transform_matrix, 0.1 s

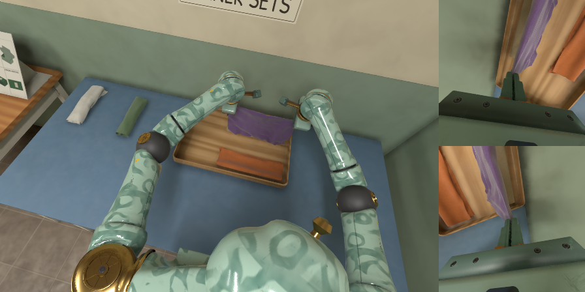R 706 -138 220, 46 -1 -89, 89 0 46, 2. L 711 117 226, 48 -1 -88, -88 0 -48, 2. Base. Camera 109 67 874, 53 7 -85, 22 -97 5
right matrix: 0.008 0.890 0.457 0.706 1.000 -0.005 -0.008 -0.138 -0.005 0.457 -0.890 0.220; gripper: 0.002
left matrix: -0.005 -0.878 0.478 0.711 -1.000 -0.001 -0.012 0.117 0.011 -0.478 -0.878 0.226; gripper: 0.002
base: 0.000 0.000 0.000

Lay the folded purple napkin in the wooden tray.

right matrix: 0.007 0.882 0.472 0.715 1.000 -0.005 -0.006 -0.139 -0.003 0.472 -0.882 0.214; gripper: 0.003
left matrix: -0.006 -0.868 0.497 0.719 -1.000 0.002 -0.009 0.117 0.007 -0.497 -0.868 0.220; gripper: 0.000
